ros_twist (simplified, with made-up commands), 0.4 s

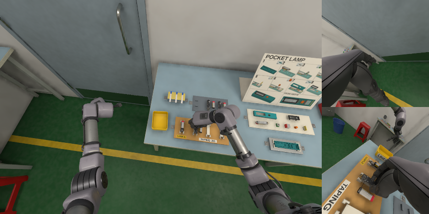R 389 -279 856, 0 0 -100, 42 91 0, 13, tips 15 32 124, 22 60 125, 5 60 125, -12 43 56, -28 40 51. L 663 219 833, 3 20 -98, -93 -34 -10, 96, tips 15 12 123, 26 -105 124, 5 -106 125, -16 -106 122, -40 -102 103. Base. Camera 218 -17 1644, 40 -12 -91, -29 -96 0

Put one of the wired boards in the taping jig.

right_twist: {linear: {x: 0.001, y: 0.002, z: -0.005}, angular: {x: 0.00, y: 0.00, z: 0.00}}
right_gripper: {position: 0.000}
right_thumb: {thumb_x: 0.000, thumb_y: 0.000, thumb_z: 0.000}
right_index: {index_x: 0.000, index_y: 0.000, index_z: 0.000}
right_middle: {middle_x: 0.000, middle_y: 0.000, middle_z: 0.000}
right_ring: {ring_x: 0.000, ring_y: 0.000, ring_z: 0.000}
right_little: {little_x: 0.000, little_y: 0.000, little_z: 0.000}
left_twist: {linear: {x: 0.000, y: 0.000, z: 0.000}, angular: {x: 0.00, y: 0.00, z: 0.00}}
left_gripper: {position: 0.096}
left_thumb: {thumb_x: 0.000, thumb_y: 0.000, thumb_z: 0.000}
left_index: {index_x: 0.000, index_y: 0.000, index_z: 0.000}
left_middle: {middle_x: 0.000, middle_y: 0.000, middle_z: 0.000}
left_ring: {ring_x: 0.000, ring_y: 0.000, ring_z: 0.000}
left_little: {little_x: 0.000, little_y: 0.000, little_z: 0.000}
cmd_vel: {linear: {x: 0.000, y: 0.000}, angular: {z: 0.000}}
